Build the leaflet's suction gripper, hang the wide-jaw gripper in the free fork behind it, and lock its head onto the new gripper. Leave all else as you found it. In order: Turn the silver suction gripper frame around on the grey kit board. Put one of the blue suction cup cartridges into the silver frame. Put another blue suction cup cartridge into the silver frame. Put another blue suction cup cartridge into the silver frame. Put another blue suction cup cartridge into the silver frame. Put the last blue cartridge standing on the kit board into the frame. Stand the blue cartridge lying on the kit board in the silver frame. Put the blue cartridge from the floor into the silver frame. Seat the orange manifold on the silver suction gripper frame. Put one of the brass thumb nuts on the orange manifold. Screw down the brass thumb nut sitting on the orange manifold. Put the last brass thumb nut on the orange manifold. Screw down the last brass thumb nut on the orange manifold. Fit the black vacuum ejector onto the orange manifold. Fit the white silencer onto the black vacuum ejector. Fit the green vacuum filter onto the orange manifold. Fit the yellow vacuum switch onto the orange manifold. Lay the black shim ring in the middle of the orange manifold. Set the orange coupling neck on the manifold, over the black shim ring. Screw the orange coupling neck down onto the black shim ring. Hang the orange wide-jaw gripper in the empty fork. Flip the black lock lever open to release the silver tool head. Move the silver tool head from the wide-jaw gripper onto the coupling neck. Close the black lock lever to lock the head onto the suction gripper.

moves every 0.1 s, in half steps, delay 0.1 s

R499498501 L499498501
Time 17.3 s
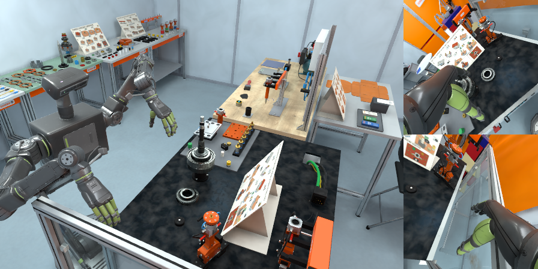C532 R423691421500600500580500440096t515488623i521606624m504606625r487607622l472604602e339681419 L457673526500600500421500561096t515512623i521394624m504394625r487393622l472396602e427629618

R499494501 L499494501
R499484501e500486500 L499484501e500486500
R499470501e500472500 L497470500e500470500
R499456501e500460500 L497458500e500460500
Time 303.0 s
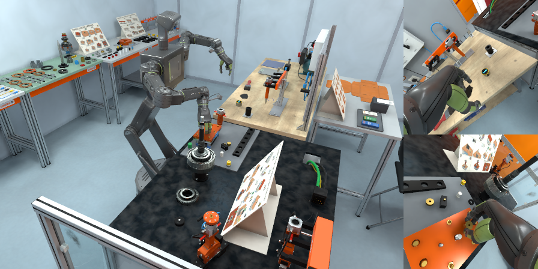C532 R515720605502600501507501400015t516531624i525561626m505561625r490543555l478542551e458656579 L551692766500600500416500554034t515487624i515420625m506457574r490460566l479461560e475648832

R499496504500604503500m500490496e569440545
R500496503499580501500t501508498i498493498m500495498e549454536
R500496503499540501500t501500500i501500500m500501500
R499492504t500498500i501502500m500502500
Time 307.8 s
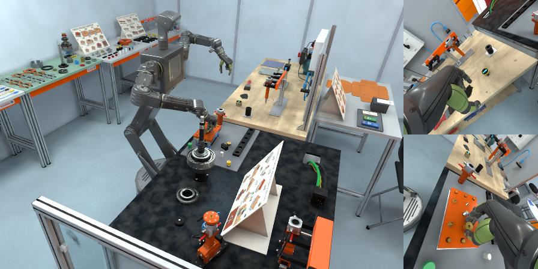C532 R515720605500600500574500567016t513528624i524559625m506560625r490540559l479540553e428652572 L551692767500600500416500554034t515487624i515420625m506457574r490460566l479461560e475647832

R493500501500566500500
R493500504499564501500m500488495r500501499l500501499
R493500504499566501500
R493500504500568500500
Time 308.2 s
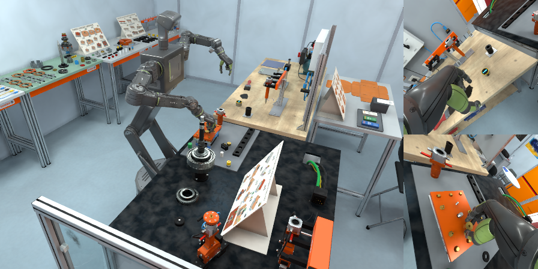C532 R515720605500600500597500523016t513529623i524559625m506560625r490541557l479541552e423652572 L551692766500600500416500554034t515487624i515420625m506457574r490460566l479461560e475647832

R493500504500572500500t505518495i498489496r499501499
R493500504499582501500
R494500506499594501500
R496500507499602501500e593510507
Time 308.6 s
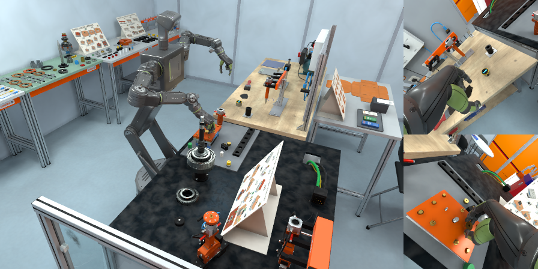C532 R515720605500600500595500469016t514529624i524560625m507561626r490542556l478542551e427654572 L551692766500600500416500554034t515487624i515420625m506457574r490460566l479461560e475647832

R496498507499608501500e611510517
R496498507499610501500e616514527
R497498508499612501500e611516534
R497498508499612501500e607496541
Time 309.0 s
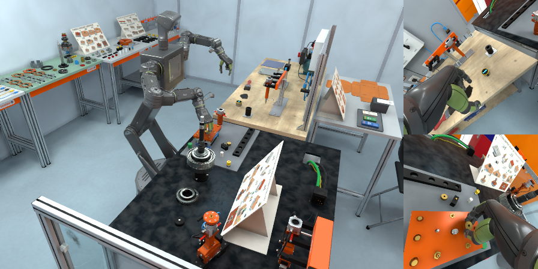C532 R515720604501600501555500416016t515529624i524560625m507561626r490542556l478542551e447656575 L551692766500600500416500554034t515487624i515420625m506457574r490460566l479461560e475647832

R498498507499610501500e597468542
R498498507499610501500e586448545 Le500500500
R500496506499610501500t504516495m499488495r500501499e573444546
R501496507499580501500t501507498i499495498m499495498e548456535 Le499502501
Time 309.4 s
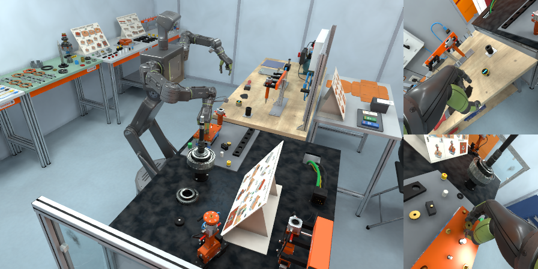C532 R514721605501600500466500406016t515530624i525560626m507561626r490542556l478542551e467651583 L551692766500600500416500554034t515487624i515420625m506457574r490460566l479461560e475647832

R503496506500536500500t499500500i500501500m500501500r500499500e525474520
R501492504t499497500i500502500m500502500r500499500e510480510
R500486503t500495500i500503499m500503499e503474506
R499486501501468501500t500494500i499506499m500506499r500500503l500499502e494476500
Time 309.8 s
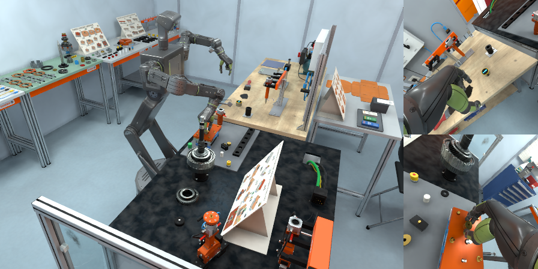C532 R515720605501600499435500424020t515529624i525563626m507564626r490542556l478542551e473644588 L551692766500600500416500554034t515487624i515420625m506457574r490460566l479461560e475647832

R499490501501424501500t500498501i499506500m500506499r500499504l500499503e476476487
R497498500500400500500i499504500r500499507l501497504e458486474
R496498499500392500500i499501500m500501500l501499505
R494498497500392500500i500499500m500499500r500500504
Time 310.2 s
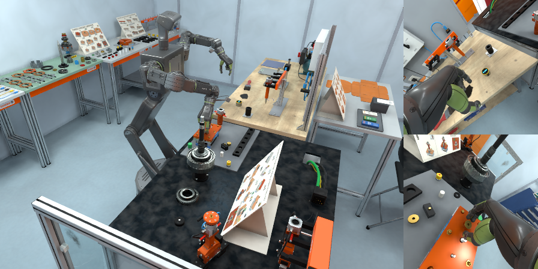C532 R515719606500600500466500406030t515524624i524570625m507570625r490541560l478540554e468640586 L551692767500600500416500554034t515487624i515420625m506457574r490460566l479461560e475648832

R494500500500392500500i500499500r500500502l500500503
R496500501501392501500r500500502e397522455
R497500500503392500500e380538457
R497500497501394499500
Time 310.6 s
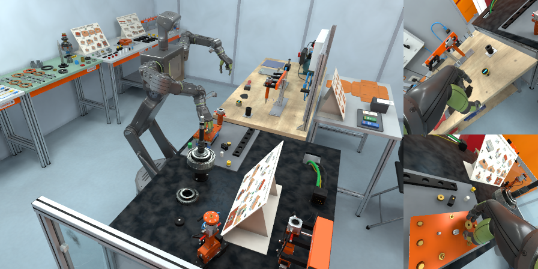C532 R515719606499600500554500416029t515525625i524569625m507569625r490540565l478539559e451641577 L551692767500600500416500554034t515487624i515420625m506457574r490460566l479461560e475648832

R496500496501396499500
R497498497501406499500
R499498499501420499500
R499500499503430500500
